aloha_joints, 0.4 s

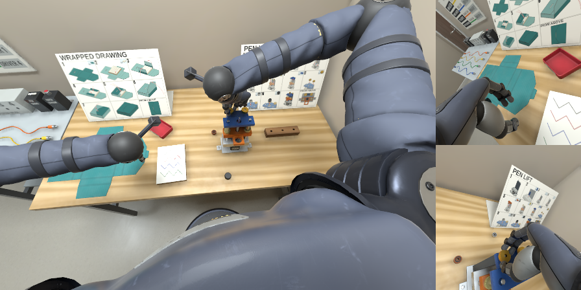R joints 102 40 -113 126 -116 101 -41, 458 -208 211, 2 -1 -100, 59 -81 2, 16, tips 12 29 124, 24 61 125, 6 60 125, -10 41 57, -22 42 51. L joints 82 37 -107 127 43 -101 130, 440 160 132, 0 0 -100, -80 -60 0, 30, tips 15 -24 124, 24 -70 125, 6 -69 125, -10 -40 67, -21 -39 60. Torso joints 747. Base. Head -21 61. Camera 112 -24 641, 46 -18 -87, -36 -93 0
[1.433, 0.654, -1.865, 2.211, 0.754, -1.756, 2.268, 0.32, 0.015, -0.024, 0.124, 0.024, -0.070, 0.125, 0.006, -0.069, 0.125, -0.010, -0.040, 0.067, -0.021, -0.039, 0.060, 1.786, 0.701, -1.965, 2.198, -2.029, 1.768, -0.707, 0.17, 0.012, 0.029, 0.124, 0.024, 0.061, 0.125, 0.006, 0.060, 0.125, -0.010, 0.041, 0.057, -0.022, 0.042, 0.051, 0.747, 0.000, 0.000, 0.000, -0.372, 1.058]

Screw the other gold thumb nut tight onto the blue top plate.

[1.432, 0.652, -1.865, 2.208, 0.754, -1.755, 2.267, 0.32, 0.015, -0.024, 0.124, 0.024, -0.070, 0.125, 0.005, -0.069, 0.125, -0.010, -0.040, 0.067, -0.021, -0.039, 0.060, 1.809, 0.508, -2.010, 1.832, -1.492, 1.878, -0.069, 0.02, 0.018, 0.049, 0.118, 0.022, 0.049, 0.121, 0.006, 0.053, 0.122, -0.010, 0.043, 0.056, -0.021, 0.042, 0.051, 0.747, 0.000, 0.000, 0.000, -0.370, 1.057]
